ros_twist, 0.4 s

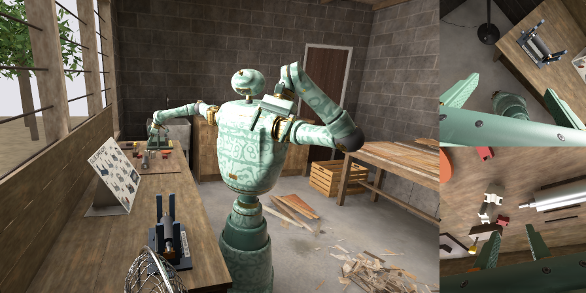R 191 -769 151, 24 -32 -92, 59 80 -13, 43. L 378 329 442, 40 -13 -91, 5 -99 16, 110. Base. Camera 1065 778 616, -69 -67 -27, -70 71 4

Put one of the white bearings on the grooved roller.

right_twist: {linear: {x: -0.089, y: -0.143, z: -0.064}, angular: {x: 0.15, y: -0.21, z: -0.27}}
right_gripper: {position: 0.043}
left_twist: {linear: {x: -0.001, y: -0.001, z: 0.000}, angular: {x: 0.00, y: 0.00, z: 0.00}}
left_gripper: {position: 0.110}
cmd_vel: {linear: {x: 0.000, y: 0.000}, angular: {z: 0.000}}
